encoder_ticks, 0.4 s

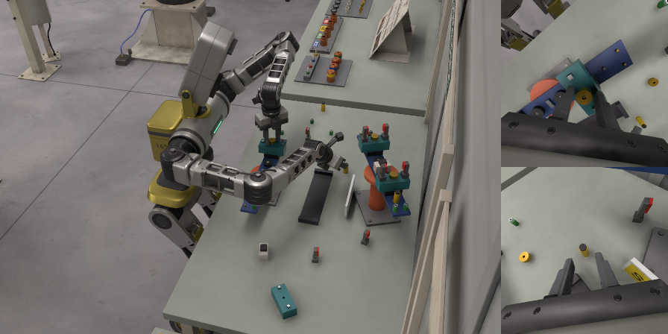R joints 91 13 -96 84 -101 41 17, 531 120 922, 35 60 -71, 87 -50 1, 36. L joints 124 36 -98 129 -61 83 41, 283 96 1003, 0 0 -100, 74 67 0, 34. Torso joints 347. Base. Camera 743 -1414 2206, -26 72 -64, 95 30 -5
3079,2196,951,3002,903,2510,2236,36,3456,2461,931,3517,1352,2992,2515,34,347,0,0,2048

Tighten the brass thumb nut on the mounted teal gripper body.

3078,2195,951,3002,903,2509,2236,36,3537,2447,846,3518,1387,2929,3047,0,347,0,0,2048
